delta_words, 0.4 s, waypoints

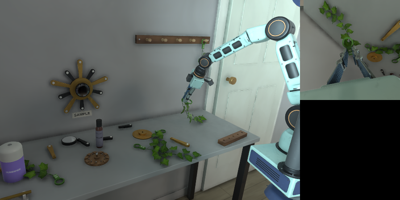R 235 414 1280, -24 88 41, -2 42 -91, 16. Base. Camera 635, 2 32 95, 100 -5 0

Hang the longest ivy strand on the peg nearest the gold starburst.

R left 28 up 56 away 4 tipaway 16 ccw 19 tipright 5 close 4 B500500500
